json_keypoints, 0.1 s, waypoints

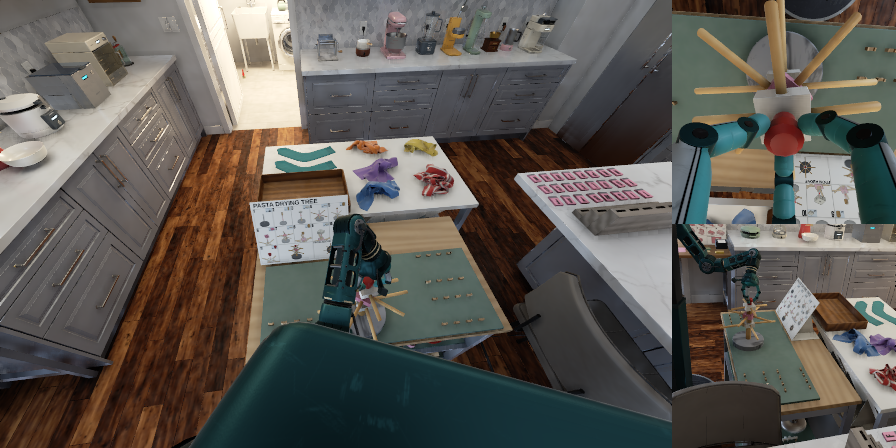R 42 -443 307, 0 0 -100, 100 -9 0, 30, tips 0 -23 152, 20 12 152, -21 12 152. Base. Head -75 50. Camera 50 -75 1003, 16 -62 -77, -97 -25 0
{"arm": {"points": [42.1, -442.6, 426.8, 16.9, -440.8, 306.9, 66.9, -445.3, 306.8], "thumb": [0.0, -23.2, 152.1], "index": [20.0, 11.5, 151.9], "middle": [-20.6, 11.9, 152.1]}, "base": [0.0, 0.0, 0.000], "head": [-1.314, 0.872]}

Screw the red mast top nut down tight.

{"arm": {"points": [41.7, -443.1, 428.1, 24.0, -442.6, 308.1, 59.3, -444.7, 308.1], "thumb": [0.0, -20.2, 150.6], "index": [15.5, 9.0, 149.9], "middle": [-15.7, 9.4, 150.2]}, "head": [-1.309, 0.872]}
